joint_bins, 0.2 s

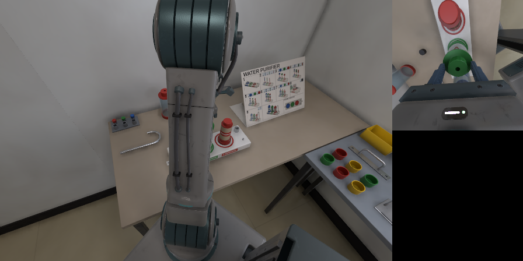R joints 59 14 -1 122 1 44 -116, 261 -345 1063, 1 0 -100, -82 57 0, 62. Torso joints 601. Base. Head -52 49. Camera -29 89 1609, 40 -52 -75, -79 -61 0

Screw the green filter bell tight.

128 128 128 128 128 128 123 145 128 128 128 128 128 128
